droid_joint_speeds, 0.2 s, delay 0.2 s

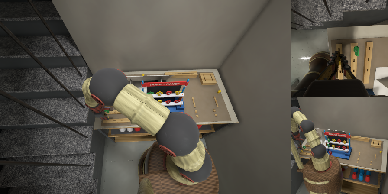R joints -49 31 38 82 0 28 -35, 414 441 103, 1 1 -100, 100 -10 1, 5. Torso joints 322. Base. Camera 42 190 1035, 48 -7 -88, -14 -99 1

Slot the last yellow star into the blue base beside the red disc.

[0.30, -0.35, 0.14, 0.40, 0.01, -0.19, -0.31, 1.00, 0.000, 0.000, 0.000, 0.00]
